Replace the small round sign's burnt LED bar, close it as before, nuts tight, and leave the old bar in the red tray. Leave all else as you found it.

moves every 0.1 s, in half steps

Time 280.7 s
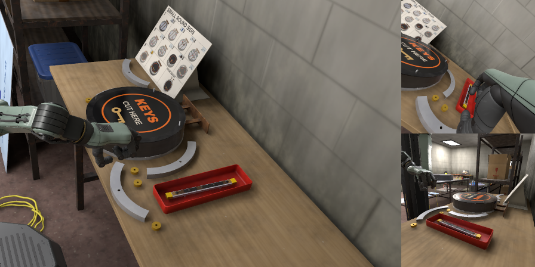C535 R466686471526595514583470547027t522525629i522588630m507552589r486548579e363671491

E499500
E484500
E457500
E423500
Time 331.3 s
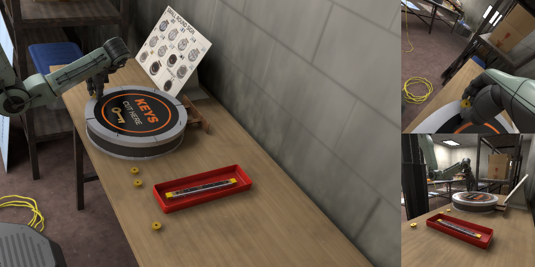C535 R429699572500600500448500586016t519537649i531573650m508572649r486552568e380668505

hold
hold
R498500499500518500500
R498500499500542500500
R499502497500564500500
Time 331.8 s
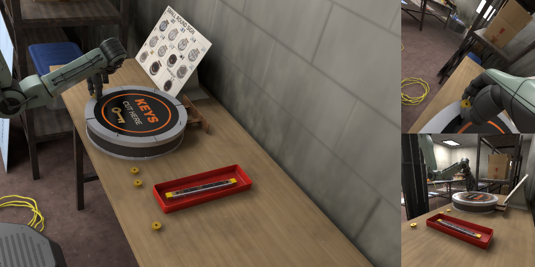C535 R429699572499600500462500592016t519537649i531573650m508572649r486552568e376669502

R498502499498578499500
R498502499498582499500
R498502499501578498500
R498502499501572498500
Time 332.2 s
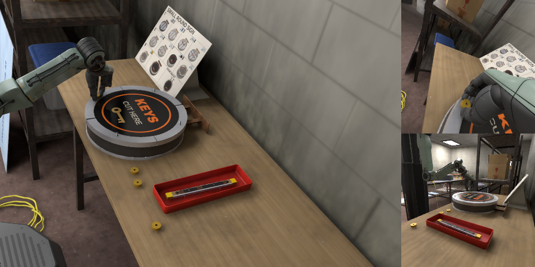C535 R428699572499600500520500598016t518537649i531573650m508572649r486552568e362671494

R498502499501566498500t504512497m500496499
R498502499501564498500
R498502499501550498500
R497500501498524499500
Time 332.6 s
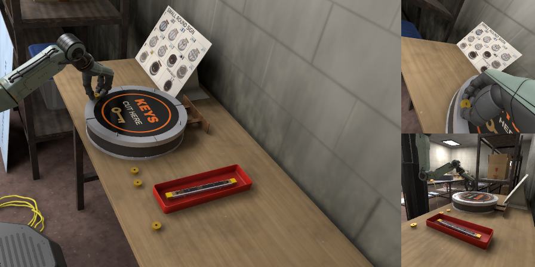C535 R428699571500600501561499579016t519537649i532573650m508572649r486552568e355670488

R497502501498506499500
R500502500
R498500499500500500500
Rt502507498i499495498m500498499
